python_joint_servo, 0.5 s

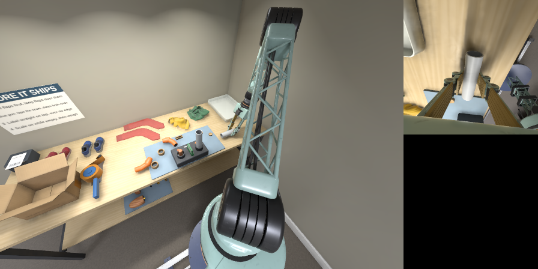R joints 60 58 98 23 43 -154, 464 -585 38, 10 36 -93, -96 27 0, 43. Torso joints 226. Base. Camera 39 155 856, 51 -47 -73, -68 -73 0
arm.servo_j([1.054, 1.010, 1.703, 0.398, 0.742, -2.691])
arm.gripper.move(0.043)
torso.move(0.226)
base.move(0.000, 0.000, 0.000)

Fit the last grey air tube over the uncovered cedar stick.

arm.servo_j([0.949, 0.849, 1.842, 0.339, 0.636, -2.537])
arm.gripper.move(0.033)
